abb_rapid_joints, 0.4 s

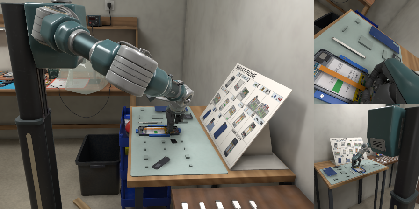R joints 72 46 -103 101 101 -37 -43, 447 -44 861, -5 2 -100, 9 100 2, 0, tips 17 37 107, 19 56 108, 6 44 68, -10 41 60, -21 40 55. Torso joints 765. Base. Camera 308 -979 1306, 9 94 -33, 100 -8 2
MoveAbsJ [72.1,45.9,-103.2,100.6,101.4,-36.7,-43.3], vmax, fine, tool0;
g_MoveTo 0.0;
Set_thumb [17.3,36.5,106.5];
Set_index [18.6,55.9,107.9];
Set_middle [6.2,43.6,67.7];
Set_ring [-9.5,40.8,60.4];
Set_little [-21.3,40.3,54.6];
Set_torso [765.0];
Set_base [0.0,0.0,0.0];

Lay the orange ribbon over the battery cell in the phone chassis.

MoveAbsJ [71.9,45.8,-103.8,101.2,99.2,-34.9,-41.2], vmax, fine, tool0;
Set_thumb [17.4,39.8,105.1];
Set_index [18.9,53.1,106.4];
Set_middle [6.1,43.6,67.6];
Set_ring [-9.6,41.0,60.2];
Set_little [-21.0,40.3,54.5];
